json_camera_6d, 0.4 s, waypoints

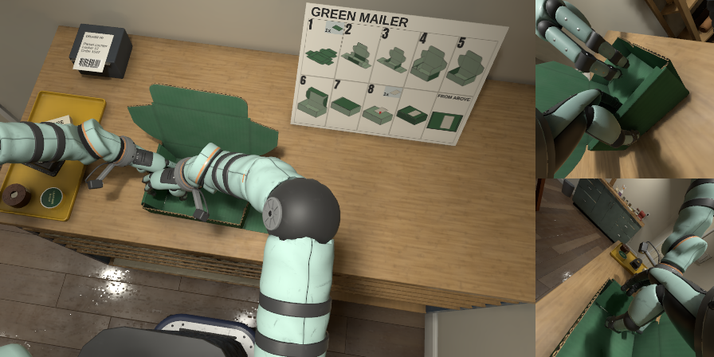R -217 34 895, -12 36 92, -97 -24 -3, 50, tips 13 8 104, 18 70 105, 3 71 105. L -254 -16 979, 1 21 98, -100 -8 2, 25, tips 13 -21 105, 18 -59 106, 4 -59 105. Base. Camera 950, 0 -35 -94
{"right": {"position": [-0.217, 0.034, 0.895], "rotation": [-0.214, 0.899, -0.382, -0.970, -0.242, -0.029], "gripper": 0.050, "thumb": [0.013, 0.008, 0.104], "index": [0.018, 0.070, 0.105], "middle": [0.003, 0.071, 0.105]}, "left": {"position": [-0.254, -0.016, 0.979], "rotation": [-0.080, 0.975, -0.209, -0.997, -0.076, 0.025], "gripper": 0.025, "thumb": [0.013, -0.021, 0.105], "index": [0.018, -0.059, 0.106], "middle": [0.004, -0.059, 0.105]}, "base": [0.000, 0.000, 0.000]}

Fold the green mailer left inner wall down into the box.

{"right": {"position": [-0.217, 0.034, 0.896], "rotation": [-0.214, 0.899, -0.382, -0.970, -0.242, -0.029], "gripper": 0.050, "thumb": [0.013, 0.008, 0.104], "index": [0.018, 0.070, 0.105], "middle": [0.003, 0.071, 0.106]}, "left": {"position": [-0.254, -0.014, 0.979], "rotation": [-0.079, 0.975, -0.209, -0.997, -0.076, 0.024], "gripper": 0.000, "thumb": [0.014, -0.037, 0.100], "index": [0.017, -0.049, 0.103], "middle": [0.004, -0.054, 0.104]}, "base": [0.000, 0.000, 0.000]}
